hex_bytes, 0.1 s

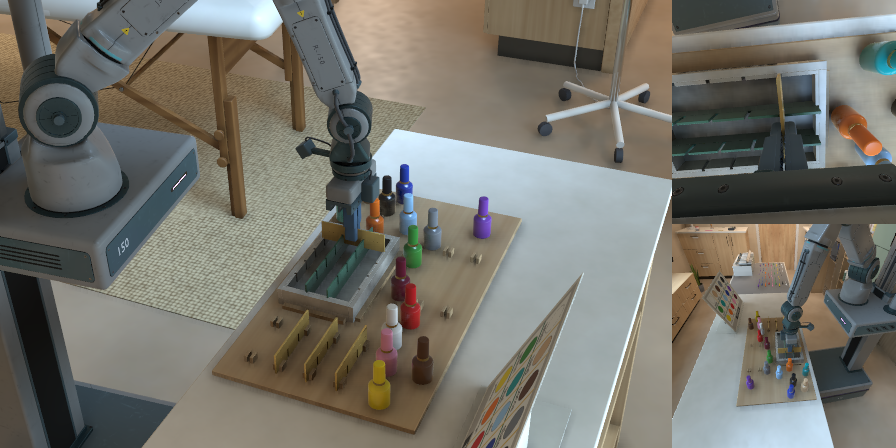R 3 975 1412, 0 100 0, 40 0 92, 2. Base. Camera 1043, -1 56 83, 100 3 0

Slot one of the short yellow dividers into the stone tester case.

7FF80583C800800800FF5800800800
